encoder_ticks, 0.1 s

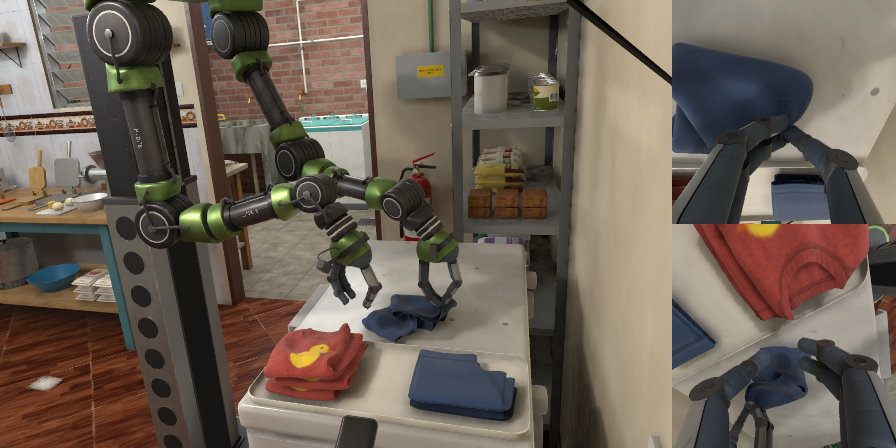R joints -4 -6 111 -10 -69 -150, 487 -192 122, 0 15 -99, -92 38 6, 30, tips 0 -24 145, 12 23 146, -12 23 146. L joints -28 26 60 -16 -45 -146, 635 -60 67, 4 -12 -99, 100 -6 5, 0, tips 0 8 146, 12 -4 146, -12 -3 147. Torso joints 777. Base. Camera 791 -1122 598, -32 90 -30, 95 31 -9
2006,1982,3315,1933,1259,337,30,0,-24,145,12,23,146,-12,23,146,1733,2340,2735,1866,1534,385,0,0,8,146,12,-4,146,-12,-3,147,777,0,0,2048

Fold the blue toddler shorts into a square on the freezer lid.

2006,1982,3315,1933,1259,337,30,0,-24,145,12,23,146,-12,23,146,1764,2315,2792,1923,1519,334,0,0,-9,138,12,7,141,-12,10,141,777,0,0,2048
